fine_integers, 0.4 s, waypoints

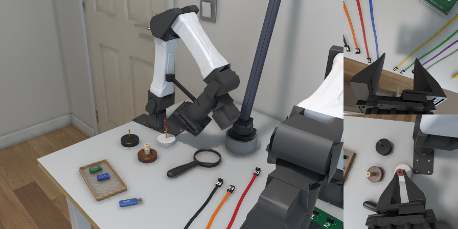R 128 -197 79, 13 -59 -80, -98 -21 0, 15. L 401 291 111, -2 -2 -100, -6 100 -2, 75. Camera 836 387 586, -69 -55 -46, -62 78 0
12798,-19695,7929,20654,-16622,6890,1477,40087,29094,11138,868,-31189,351,7500

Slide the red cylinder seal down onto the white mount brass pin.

12796,-19888,7334,20215,-16108,7231,1030,40086,29082,11134,863,-31188,351,7500
